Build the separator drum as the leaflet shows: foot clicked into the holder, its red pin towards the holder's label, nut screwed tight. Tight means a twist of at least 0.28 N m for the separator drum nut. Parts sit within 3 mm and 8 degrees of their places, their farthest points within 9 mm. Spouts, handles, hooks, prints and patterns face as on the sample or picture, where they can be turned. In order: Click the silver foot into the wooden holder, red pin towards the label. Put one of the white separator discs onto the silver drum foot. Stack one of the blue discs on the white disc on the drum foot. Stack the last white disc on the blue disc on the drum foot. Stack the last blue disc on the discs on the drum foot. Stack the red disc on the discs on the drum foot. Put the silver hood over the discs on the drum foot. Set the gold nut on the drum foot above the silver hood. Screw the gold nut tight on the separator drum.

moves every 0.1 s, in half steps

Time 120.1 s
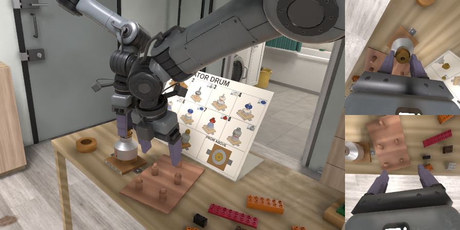C524 R497593400517596524583500444080e535496328 L467605450500600500515500599043e418511499

L500500502500394500481e498502500
L500500500500418500500
L500500500500446500500
L498500500500472500500
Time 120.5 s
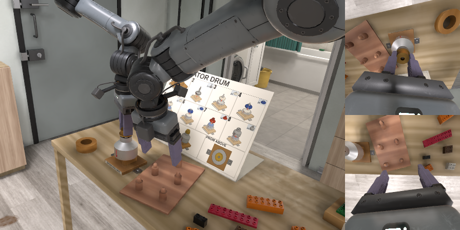C524 R497593400517596524583500444080e535496328 L467605451500600500455500589031e417512499

hold
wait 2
L500500498500500500490
hold
hold
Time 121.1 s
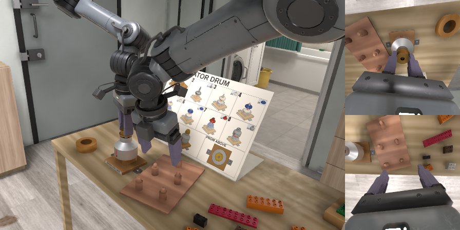C524 R496593400517596524583500444080e535496328 L467605451500600500451500587031e417513498

L499500498500548500500e511482505
L499500498500594500500
L498500500500608500500
L500500500500608500500e523466505
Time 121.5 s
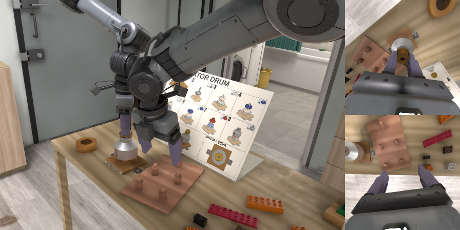C524 R497593400517596524583500444080e535496328 L467605451500600500494500600031e420508500

L500500500500610500500
L500500500500610500500
L500500500500610500500e527464498
L500500500500610500500
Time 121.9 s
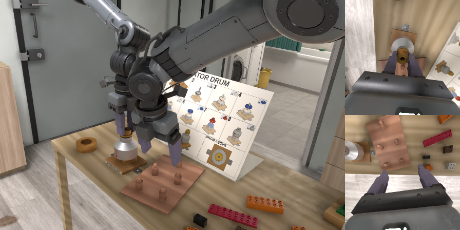C524 R496593400517596524583500444080e535496328 L467605450500600500577500564031e425500500

L500500500500610500500
L500500500500608500500e527464492
L500500500500610500500
L500500500500610500500
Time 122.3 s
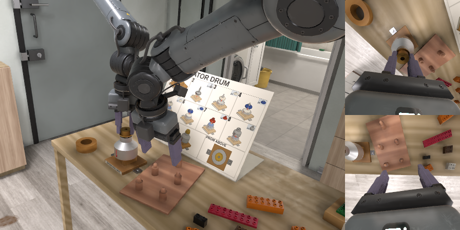C524 R497593400517596524583500444080e535496328 L467605450500600500600500496031e431492499

L500500500500608500500
L502500500500608498500e516478491
L502500500500610498500e505494497
L502500500500610500500e502496499
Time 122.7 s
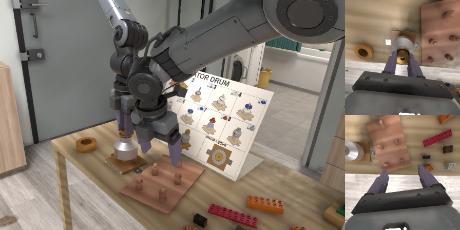C524 R496594400517596524583500444080e535496328 L467605450500600500556500417031e434488497

L502500500500610500500e502496499
L502500500500610498500e500500500
L502500500500610498500e498502501
L502500499500608500500e500500500
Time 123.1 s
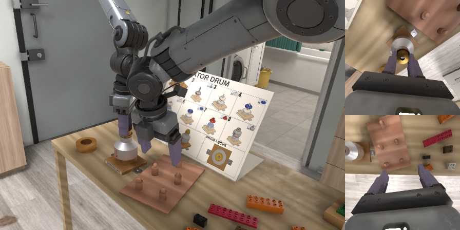C524 R496593400517596524583500444080e535496328 L467605451500600500476500403031e434487497

L502500499500608500500e500500500
L502500499500610498500e498502501
L502500499500610500500e498502501
L502500499500610500500e500500500
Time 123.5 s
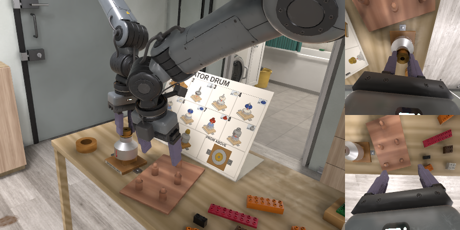C524 R496593400517596524583500444080e535496328 L467605451500600500412500452031e434488497

L500500498500610500500e500498502
L500500498500610500500
L500500498500610500500
L500500498500606500512
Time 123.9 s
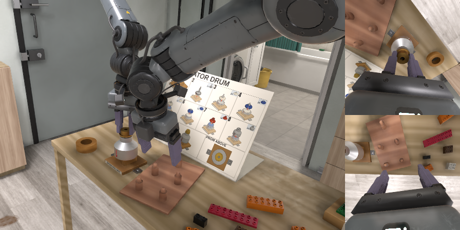C524 R496593400517596524583500444080e535496328 L467605451500600500406500533031e437484495

L500500498500582500500
L500500498500554500500
L500500498500526500500
L500500498500500500500
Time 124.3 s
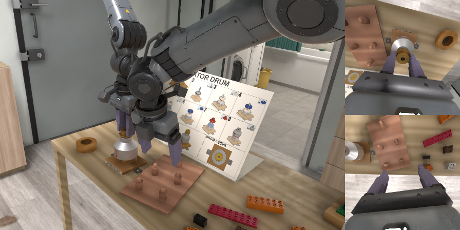C524 R497593400517596524583500444080e535496328 L467605450500600500429500570043e440480492

L498500501500454500500
L500500502500412500500
L500500502500394500500
L500500500500390500500
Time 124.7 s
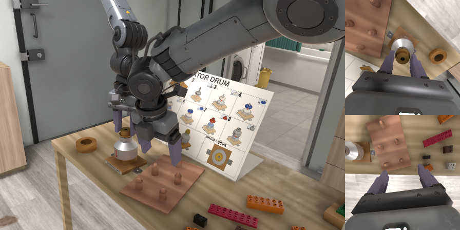C524 R496593400517596524583500444080e535496328 L467605450500600500403500523043e436485496

L500500500500390500500
L500500500500390500500
L500500500500390500500
L500502500500392500500
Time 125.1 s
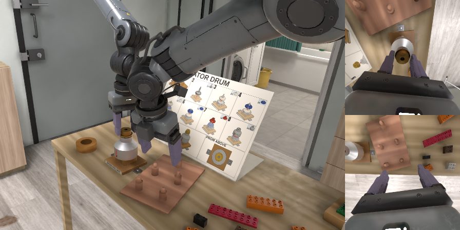C524 R497593400517596524583500444080e535496328 L467605450500600500418500443043e430494499

L500502500500392500500
L500500500500390500500
L500500500500390500500
L500500500500390500500
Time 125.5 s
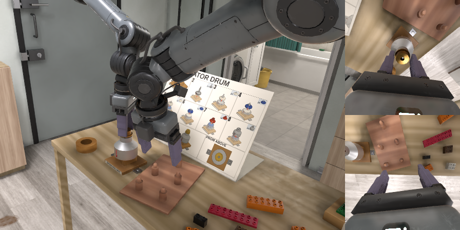C524 R497593400517596524583500444080e535496328 L467605451500600500487500401043e424502500

L500500500502392500500
L500500500502392500500
L500500500500390498500
L500500500500390500500
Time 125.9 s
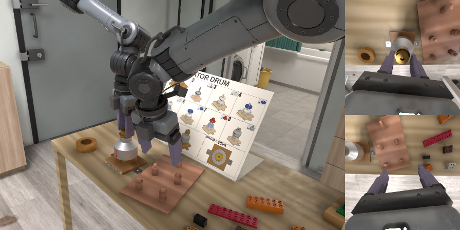C524 R497593400517596524583500444080e535496328 L467605451500600500564500423043e419510499

L500500500500390500500e495510497
L500500498500392500500e502498500
L502500500500392500500e502496500
L500500500500390500500e502498500
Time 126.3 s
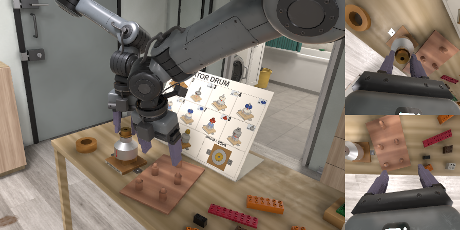C524 R497593400517596524583500444080e535496328 L467605450500600500599500485043e418511499

L500500500500390500500e500500500
L500500500500390500500e502498500
L500500500500390500500e500500500
L500500500500390500500e500500500
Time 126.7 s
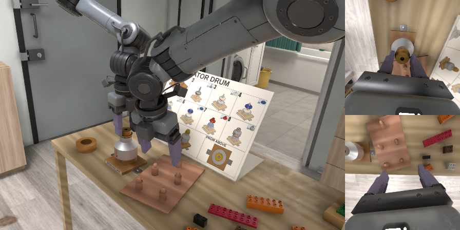C524 R497593400517596524583500444080e535496328 L467605451500600500570500571043e418511499

L498500500500390500500e502498500
L500500500500392500500e498502500
L500500500498392500500e498502500
L500500500500394500481e496504499
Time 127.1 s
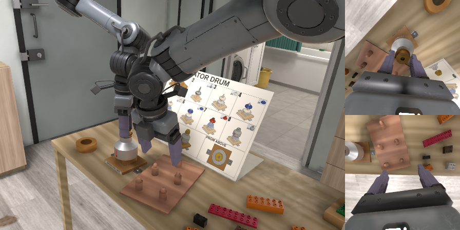C524 R497593400517596524583500444080e535496328 L467605450500600500505500600043e418511499

L500500500500418500500
L500500498500446500500
L500500500500472500500
hold
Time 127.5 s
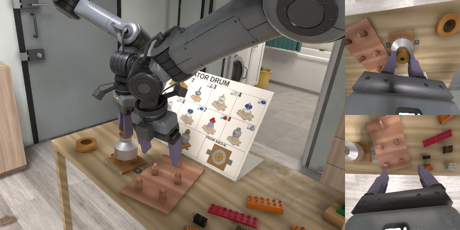C524 R496593400517596524583500444080e535496328 L467605451500600500451500587033e416514498

hold
hold
hold
L500500500500546500500e511482505
L500500500500594500500
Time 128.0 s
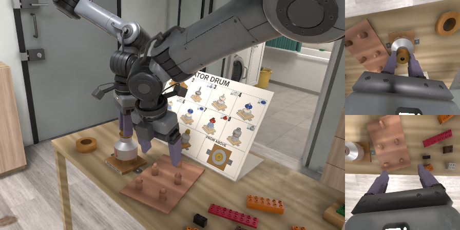C524 R496593400517596524583500444080e535496328 L467605451500600500455500589033e417512499

L500500500500610500500
L500500500500608500500e523468505
L500500500500610500500
L500500500500610500500
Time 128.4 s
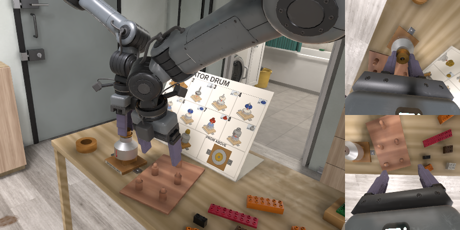C524 R496594400517596524583500444080e535496328 L467605451500600500535500594033e422505500

L500500500500610500500e527464500
L500500500500610500500
L500500500500608500500
L500500500500608500500e527464492
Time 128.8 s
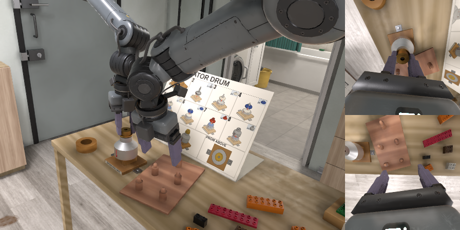C524 R496593400517596524583500444080e535496328 L467605451500600500596500528033e427498500

L500500500500610500500
L500500500500610500500
L500500500500610500500e530460486
L500500500500610500500e519476490
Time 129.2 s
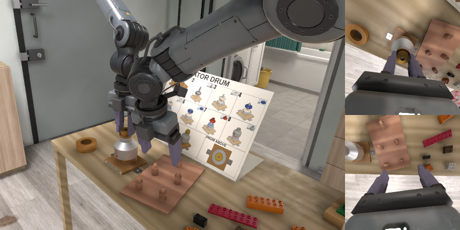C524 R496594400517596524583500444080e535496328 L467605451500600500585500447033e433489498

L500500500500608500500e510488494
L500500500500608500500e505494497
L500500500500610498500e500500500
L500500500500610498500e498504501
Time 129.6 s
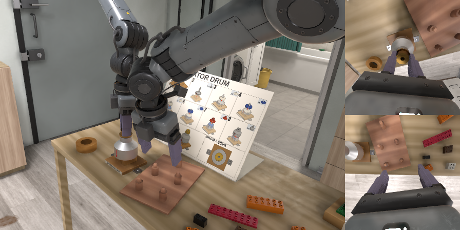C524 R497593400517596524583500444080e535496328 L467605451500600500518500402033e434488497

L500500500500610500500e500504498
L500500500500610500500e503500497
L500500500500610500500e500500500
L500500500500610500500e498504501
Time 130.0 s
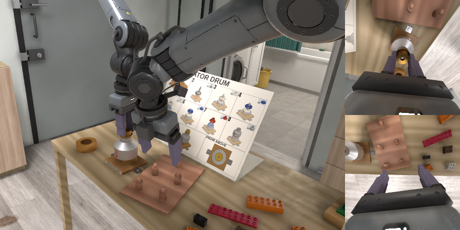C524 R497593400517596524583500444080e535496328 L467606451500600500439500421033e434488497

L500500500500610500500e500502500
L500500500500610500500e502498499
L500500500500610500500e498502501
L500500500500610500500
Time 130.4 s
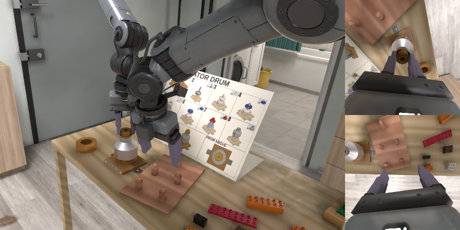C524 R497593400517596524583500444080e535496328 L467606451500600500400500492033e434488497

L500500498500610500500
L500500498500606500510
L500500500500582500500
L500500500500552500500
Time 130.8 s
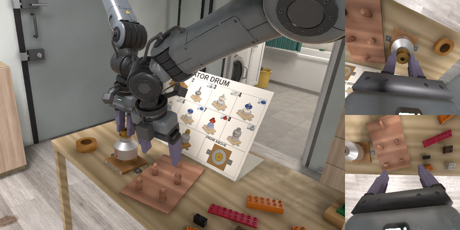C524 R497593400517596524583500444080e535496328 L467606451500600500421500562033e439481493

L500500500500526500500
L502500500500500500500
L500500500500454500500
L500500500500412500500
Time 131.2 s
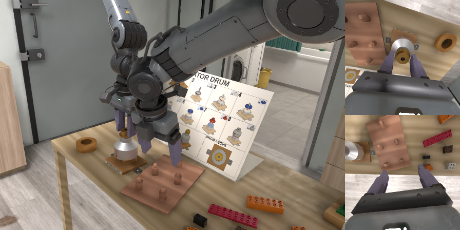C524 R497593400517596524583500444080e535496328 L467606450500600500420500559043e439482493

L500500500500394500500
L500500500500392500500
L500500500500392500500
L500500500500390500500
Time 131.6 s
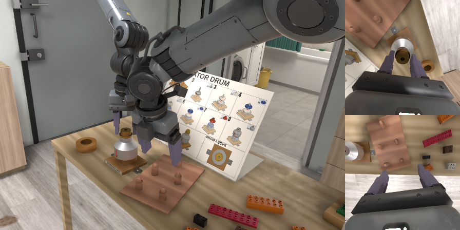C524 R497593400517596524583500444080e535496328 L467606450500600500402500482043e433490498

L500502500500390500500
L500502500500390500500
L500500500500390500500
L500500500502392500500
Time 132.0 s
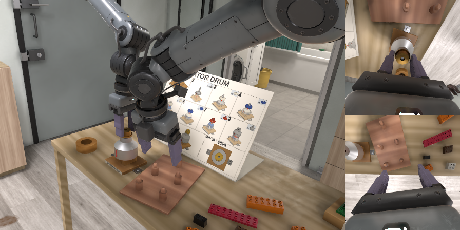C524 R497593400517596524583500444080e535496328 L467606450500600500439500421043e426499500

L500500500502392500500
L500500500500390500500
L500500500500390500500
L500500500500390500500
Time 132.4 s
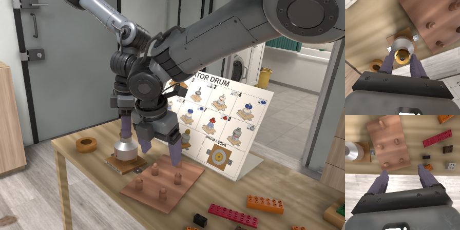C524 R496593400517596524583500444080e535496328 L467606451500600500528500404043e421507500

L500500500500390500500
L500500500500392500500e483524494
L500502500500390500500e495510497
L500502500502390500500e502500500
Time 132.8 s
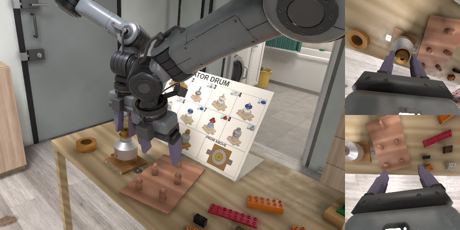C524 R497593400517596524583500444080e535496328 L467606450500600500590500456043e417512499

L500500500502390500500e500502500
L500498500500392500500e502496500
L500500500500392500500e500498502
L500500500500390500500e500500500
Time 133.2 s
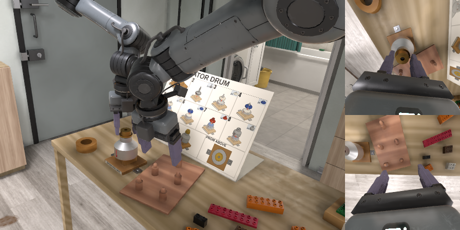C524 R497593400517596524583500444080e535496328 L467606451500600500593500537043e418512499

L500500498500390500500e500498500
L500500500500390500500e498500500
L500500500500390500500e501498502
L500500500500392500500e500500502
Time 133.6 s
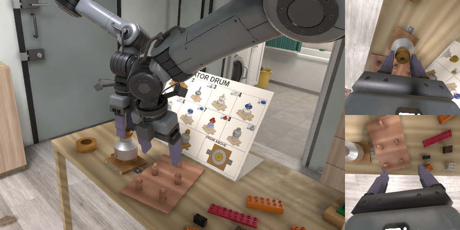C524 R496594400517596524583500444080e535496328 L467606450500600500535500594043e418511499

L500500500500392500500e500500500
L500500500500394500481
L500500500500418500500
L498500500500446500500e492510498
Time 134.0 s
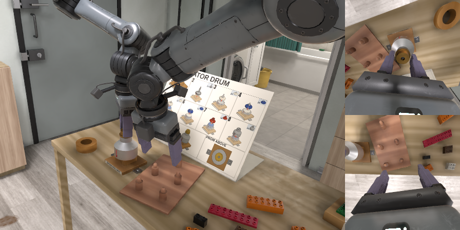C524 R497593400517596524583500444080e535496328 L467606450500600500468500595043e416514498

L500500502500472500500
hold
hold
hold
hold
